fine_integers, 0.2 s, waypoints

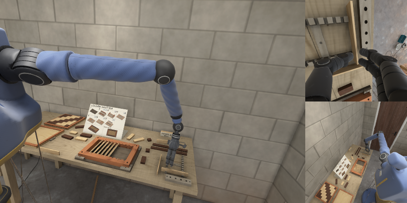R 158 -964 86, -27 17 -95, -81 49 31, 13, tips 0 -19 176, 15 17 178, -15 17 179. Base. Camera -637 -641 790, 94 -18 -29, -16 -98 9
15836,-96413,8596,14599,-25775,-4228,1340,0,-1858,17620,1517,1744,17767,-1517,1720,17860,0,0,0

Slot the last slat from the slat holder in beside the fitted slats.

13989,-100063,7720,16282,-24966,-3334,1346,0,-1902,17636,1517,1707,17768,-1517,1711,17865,-2,4,0
